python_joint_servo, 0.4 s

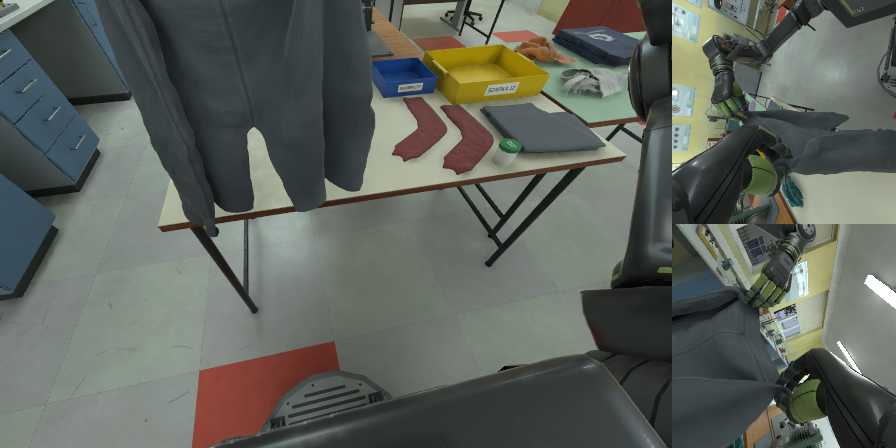R joints 112 38 -58 92 78 -69 -3, 544 -107 518, 67 7 -74, 44 77 47, 3, tips 15 42 122, 21 59 125, 4 60 124, -13 55 122, -27 57 109. L joints 122 14 -54 29 102 -110 -84, 550 139 509, 47 -7 -88, 32 94 10, 0, tips 12 -49 120, 25 -57 125, 4 -60 126, -13 -52 122, -27 -54 109. Torso joints 334. Base. Head -12 52. Camera 99 -17 515, 60 -13 -79, -21 -98 0
right.servo_j([1.949, 0.657, -1.013, 1.605, 1.354, -1.199, -0.047])
right.gripper.move(0.003)
right.move_thumb(0.015, 0.042, 0.122)
right.move_index(0.021, 0.059, 0.125)
right.move_middle(0.004, 0.060, 0.124)
right.move_ring(-0.013, 0.055, 0.122)
right.move_little(-0.027, 0.057, 0.109)
left.servo_j([2.132, 0.248, -0.945, 0.508, 1.781, -1.916, -1.464])
left.gripper.move(0.000)
left.move_thumb(0.012, -0.049, 0.120)
left.move_index(0.025, -0.057, 0.125)
left.move_middle(0.004, -0.060, 0.126)
left.move_ring(-0.013, -0.052, 0.122)
left.move_little(-0.027, -0.054, 0.109)
torso.move(0.334)
base.move(0.000, 0.000, 0.000)
head.move(-0.208, 0.909)

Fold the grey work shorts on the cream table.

right.servo_j([1.951, 0.659, -1.012, 1.608, 1.355, -1.200, -0.045])
right.gripper.move(0.000)
right.move_thumb(0.016, 0.049, 0.119)
right.move_index(0.021, 0.052, 0.123)
right.move_middle(0.004, 0.057, 0.123)
right.move_little(-0.027, 0.056, 0.109)
left.servo_j([2.134, 0.249, -0.945, 0.510, 1.781, -1.917, -1.463])
left.move_thumb(0.020, -0.076, 0.103)
left.move_index(0.020, -0.037, 0.116)
left.move_middle(0.005, -0.046, 0.119)
left.move_ring(-0.013, -0.053, 0.122)
